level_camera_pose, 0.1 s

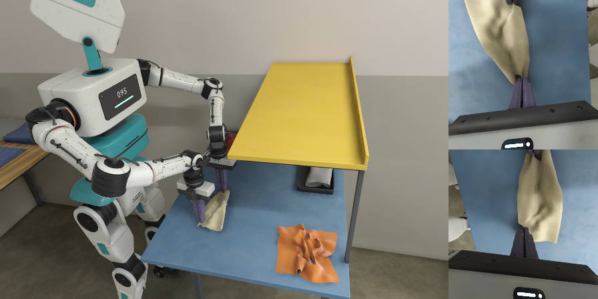R -157 825 877, 0 100 0, 89 0 -46, 2. L -77 827 1045, 1 100 0, -91 1 41, 2. Base. Camera 841, -4 52 85, 100 9 0
R461706469500600500589500454002 L481707511501600500409501541002 B500500500

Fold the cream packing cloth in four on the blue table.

R460706469500600500589500454000 L480707512500600500409500541000
